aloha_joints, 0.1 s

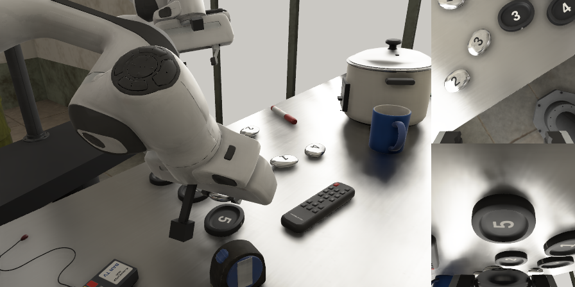R joints 146 -53 -130 86 -7 55 -88, 766 -234 68, -4 54 -84, -100 -7 0, 43. L joints -98 15 127 142 -25 23 4, 514 82 197, 36 -25 -90, -69 -72 -8, 64. Camera 1041 -657 387, -50 76 -42, 84 53 -4
[-1.703, 0.269, 2.224, 2.482, -0.431, 0.402, 0.068, 0.80, 2.554, -0.931, -2.268, 1.498, -0.117, 0.959, -1.535, 0.54]

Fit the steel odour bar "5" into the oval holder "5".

[-1.702, 0.268, 2.223, 2.481, -0.430, 0.402, 0.067, 0.80, 2.559, -0.953, -2.274, 1.497, -0.128, 0.944, -1.540, 0.47]
